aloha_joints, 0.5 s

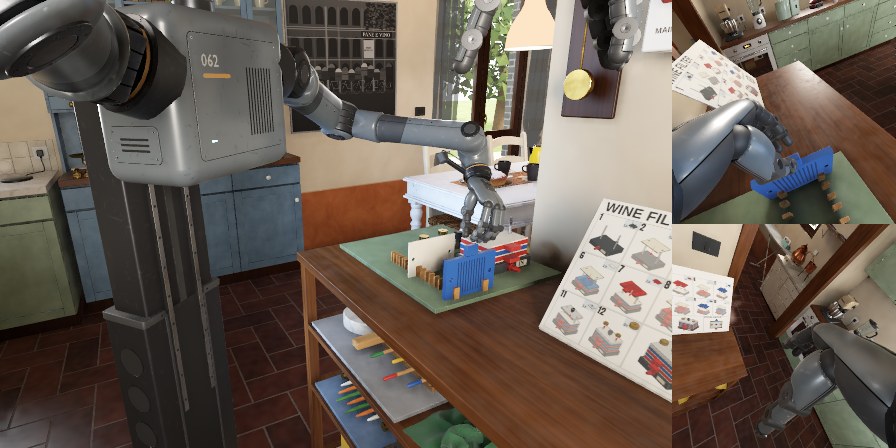R joints 70 65 -33 103 -112 96 -135, 554 -145 521, 0 0 -100, 100 0 0, 96, tips 17 -13 122, 29 106 123, 6 107 125, -18 107 121. L joints -8 66 1 96 105 -68 -39, 438 417 165, -22 -27 -94, -78 63 0, 17, tips 17 -30 124, 25 -64 125, 6 -64 124, -14 -64 121. Torso joints 853. Base. Camera 569 -581 499, -42 86 -30, 90 43 -3
[-0.135, 1.159, 0.010, 1.670, 1.830, -1.188, -0.677, 0.18, 0.017, -0.030, 0.124, 0.025, -0.064, 0.125, 0.006, -0.064, 0.124, -0.014, -0.064, 0.121, 1.226, 1.131, -0.568, 1.802, -1.947, 1.679, -2.355, 1.00, 0.017, -0.013, 0.122, 0.029, 0.106, 0.123, 0.006, 0.107, 0.125, -0.018, 0.107, 0.121, 0.853, 0.000, 0.000, 0.000]

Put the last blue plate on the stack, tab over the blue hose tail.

[-0.130, 1.154, 0.001, 1.667, 1.821, -1.184, -0.682, 0.19, 0.017, -0.030, 0.123, 0.025, -0.065, 0.125, 0.006, -0.064, 0.124, -0.014, -0.064, 0.121, 1.227, 1.131, -0.568, 1.802, -1.948, 1.679, -2.355, 1.00, 0.017, -0.013, 0.122, 0.029, 0.106, 0.124, 0.006, 0.107, 0.125, -0.018, 0.107, 0.121, 0.853, 0.000, 0.000, 0.000]
